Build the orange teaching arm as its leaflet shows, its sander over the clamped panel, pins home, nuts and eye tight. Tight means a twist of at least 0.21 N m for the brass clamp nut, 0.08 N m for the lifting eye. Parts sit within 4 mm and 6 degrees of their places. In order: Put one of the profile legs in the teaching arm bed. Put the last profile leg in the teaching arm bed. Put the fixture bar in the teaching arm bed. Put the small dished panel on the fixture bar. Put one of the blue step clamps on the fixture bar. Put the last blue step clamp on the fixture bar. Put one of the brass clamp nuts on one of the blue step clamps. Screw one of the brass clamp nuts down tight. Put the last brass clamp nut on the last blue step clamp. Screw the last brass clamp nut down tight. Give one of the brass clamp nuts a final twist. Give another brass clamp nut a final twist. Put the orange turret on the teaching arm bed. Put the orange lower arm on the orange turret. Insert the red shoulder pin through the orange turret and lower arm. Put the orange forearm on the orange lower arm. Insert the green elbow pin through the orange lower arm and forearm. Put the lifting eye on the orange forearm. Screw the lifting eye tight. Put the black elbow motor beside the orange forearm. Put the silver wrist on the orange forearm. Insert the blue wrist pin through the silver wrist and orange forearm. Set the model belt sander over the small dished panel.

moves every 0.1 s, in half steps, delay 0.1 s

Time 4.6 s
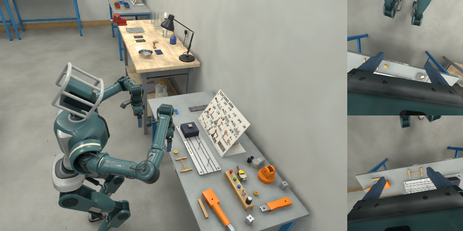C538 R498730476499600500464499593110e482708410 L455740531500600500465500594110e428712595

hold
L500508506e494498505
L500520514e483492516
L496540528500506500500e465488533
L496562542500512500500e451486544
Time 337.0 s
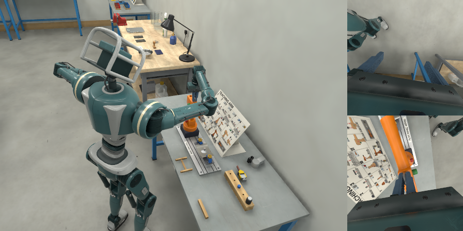C538 R543725571499600499402498482006e553681498 L404764594500600500485500599110e335684580

R500502503499608501500
R500502503497612500500
R500502503499614501500e498500504
R501502501499612501500
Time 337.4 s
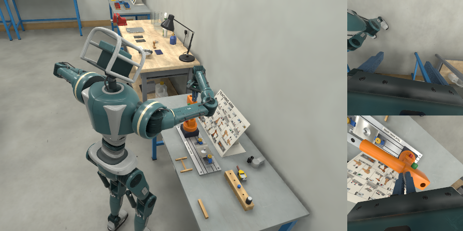C538 R543725572499600499414500552006e552683499 L404764594500600500485500599110e335684580

R501502501499612501500
R501502501499612501500
R503502500499612501500e500500503
R503502500499614501500
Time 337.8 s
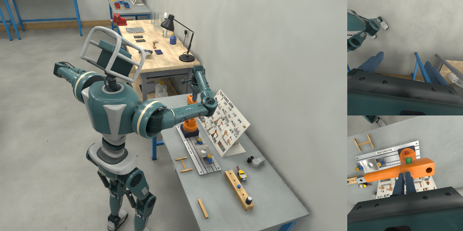C538 R543725572499600498478501598006e552683499 L404764594500600500485500599110e335683580

R503502500500614500500
R503502500500612500500
R503502500500612500500e502502496
R503500500499606501500
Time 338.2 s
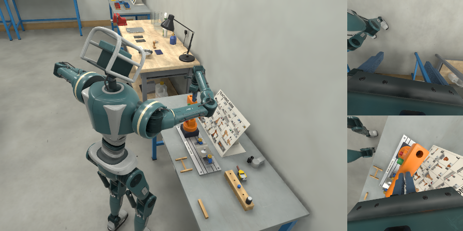C538 R543726572499600499555502583006e552684499 L404764594500600500485500599110e335683580

R501500499500568500500
R500500500500526500500
hold
hold
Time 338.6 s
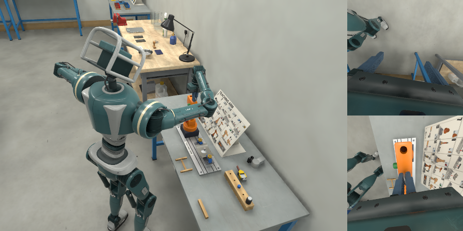C538 R543726572498600499589502546006e552684499 L404764594500600500485500599110e335683580

R500500500500500500535
hold
hold
hold
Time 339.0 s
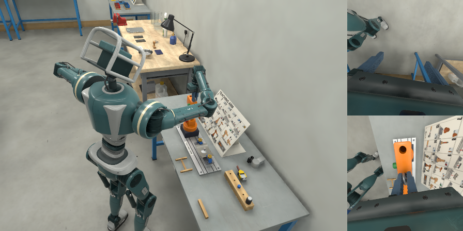C538 R543726572499600498589502546015e552684499 L404764594500600500485500599110e335683580

hold
hold
R500500500500492500500
R500500500500454500500
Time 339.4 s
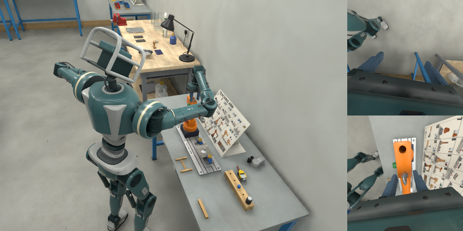C538 R543726572498600499589502546041e552684499 L404764594500600500485500599110e335683580

R500500500501414501500
R500500500503394500500
R501502499503388500500e503492497
R500502500501388499500
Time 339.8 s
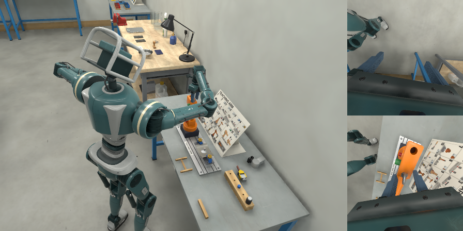C538 R543726572498600499555502583041e552684499 L404764594500600500485500599110e335683580

R500500500500388500500
R500500500500388500500
R500498500501388501500
R500500500503388500500e501492501
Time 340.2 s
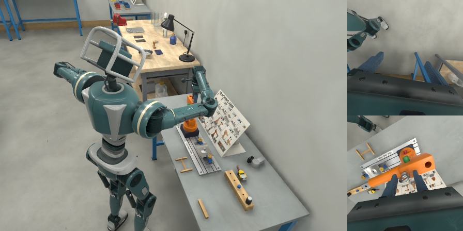C538 R543726572498600498478501598041e552683499 L404764594500600500485500599110e335683580

R500500500501388499500
R500500500501388499500
R499500501501388501500
R500500500501388501500
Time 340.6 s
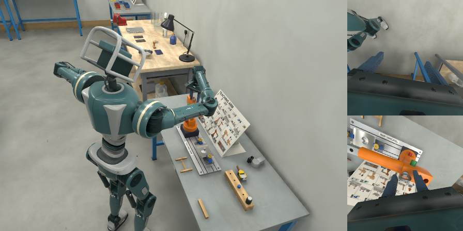C538 R543726572499600499414500552041e552682498 L404764594500600500485500599110e335683580

R500500500500388500500e500492500
R500500500501388499500
R500498500501388499500
R500500500503388500500
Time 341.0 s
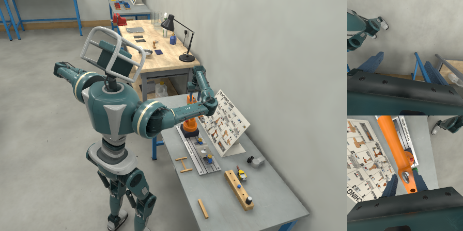C538 R543726572498600499404498473041e552682499 L404764594500600500485500599110e335683580

R500500500501388501500
R500500500500388500500e500492500
R500500500501388499500
R500500500503388500500
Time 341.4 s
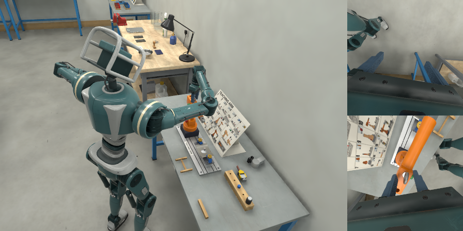C538 R543726572498600499453498412041e552681498 L404764594500600500485500599110e335683580

R500500500501388501500
R500500500500388500500
R500500500501386499500e502494496
R500500500503386500500
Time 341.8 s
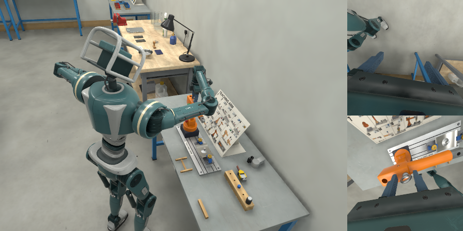C538 R543726572498600498540499408041e553681498 L404764594500600500485500599110e335683580

R500500500503388500500
R500500500500390500500
R500500500500396500500
R500500500500432500500e500496500
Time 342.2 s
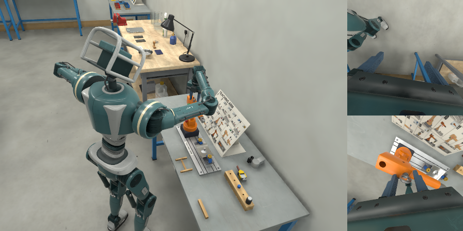C538 R543726572498600499590501457041e553681498 L404764594500600500485500599110e335683580

hold
hold
R500500500501500501460
R500500500500500500460
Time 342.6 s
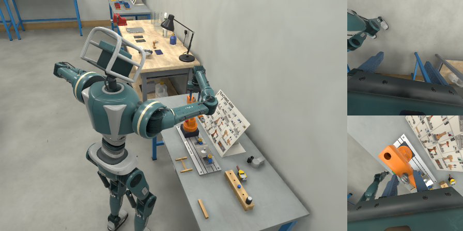C538 R543726572499600498599501485041e553680498 L404764594500600500485500599110e335683580

R500500500500500500464
hold
hold
hold
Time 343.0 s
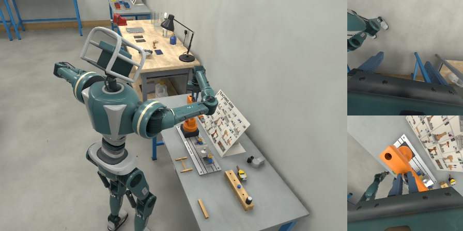C538 R543726572498600499599502486010e553680498 L404764594500600500485500599110e335683580

hold
hold
R500500500500506500500
R500500500500540500500
